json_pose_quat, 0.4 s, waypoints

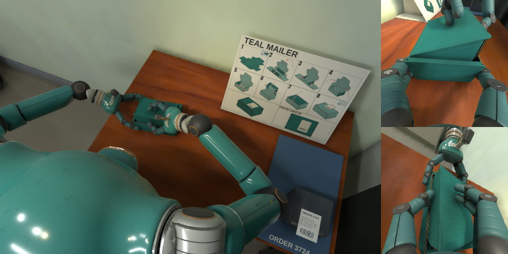R 408 53 838, 16 85 -51, 86 14 49, 38, tips 0 -28 146, 12 26 146, -12 27 147. L 434 123 783, 14 -90 -41, -99 -15 0, 111, tips 0 65 146, 12 -62 147, -12 -63 147. Base. Camera 22 -250 1644, 43 17 -89, 34 -94 -1
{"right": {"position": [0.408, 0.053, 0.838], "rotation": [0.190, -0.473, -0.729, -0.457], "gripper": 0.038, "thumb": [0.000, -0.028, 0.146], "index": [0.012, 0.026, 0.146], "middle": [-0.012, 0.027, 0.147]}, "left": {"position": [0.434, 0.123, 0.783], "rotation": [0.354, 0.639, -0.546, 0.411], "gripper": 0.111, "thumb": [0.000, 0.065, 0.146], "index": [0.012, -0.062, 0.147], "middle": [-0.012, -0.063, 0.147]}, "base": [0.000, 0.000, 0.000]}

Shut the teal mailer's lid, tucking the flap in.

{"right": {"position": [0.388, 0.045, 0.828], "rotation": [0.157, -0.448, -0.734, -0.485], "gripper": 0.032, "thumb": [0.000, -0.026, 0.145], "middle": [-0.012, 0.021, 0.146]}, "left": {"position": [0.433, 0.123, 0.779], "rotation": [0.356, 0.641, -0.545, 0.407], "gripper": 0.096, "thumb": [0.000, 0.052, 0.149], "index": [0.012, -0.050, 0.149], "middle": [-0.012, -0.050, 0.149]}}
